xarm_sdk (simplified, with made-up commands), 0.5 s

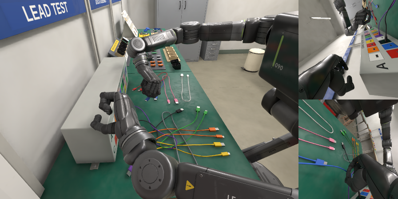R 559 -104 53, 24 33 -91, -81 58 0, 0, tips 17 44 107, 19 54 108, 7 45 63, -10 43 56, -22 42 51. L 693 152 193, 91 -40 -13, 32 86 -41, 9, tips 18 -30 107, 18 -64 108, 6 -44 74, -10 -41 66, -21 -39 59. Base. Camera 569 463 431, -2 -83 -56, -100 4 -2
right.set_servo_cartesian([559.1, -104.1, 53.4, 180.0, 23.9, -125.6])
right.set_gripper_position(0)
right.move_thumb(17.4, 43.6, 107.3)
right.move_index(18.9, 54.2, 108.2)
right.move_middle(6.7, 45.4, 62.7)
right.move_ring(-9.8, 43.3, 56.0)
right.move_little(-22.0, 42.0, 51.2)
left.set_servo_cartesian([692.9, 152.5, 193.2, -107.4, 64.7, -129.4])
left.set_gripper_position(84)
left.move_thumb(17.7, -29.6, 106.5)
left.move_index(17.6, -64.4, 107.7)
left.move_middle(6.0, -43.7, 74.0)
left.move_ring(-9.6, -40.5, 65.7)
left.move_little(-21.5, -38.9, 59.2)
base.move(0.0, 0.0, 0.0)

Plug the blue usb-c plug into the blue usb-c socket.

right.set_servo_cartesian([564.1, -27.5, 57.4, 180.3, 23.9, -145.2])
right.move_thumb(24.2, 73.0, 78.2)
right.move_index(25.7, 26.4, 82.2)
right.move_middle(6.7, 45.5, 62.5)
right.move_ring(-9.9, 43.4, 55.7)
right.move_little(-21.7, 42.0, 51.2)
left.set_servo_cartesian([693.0, 152.6, 193.2, -107.3, 64.7, -129.4])
left.set_gripper_position(82)
left.move_thumb(17.7, -30.2, 106.1)
left.move_index(17.5, -63.5, 107.2)
left.move_middle(5.7, -44.0, 74.2)
left.move_ring(-9.7, -40.6, 65.2)
left.move_little(-21.3, -38.8, 59.1)
base.move(0.1, 0.0, 0.0)
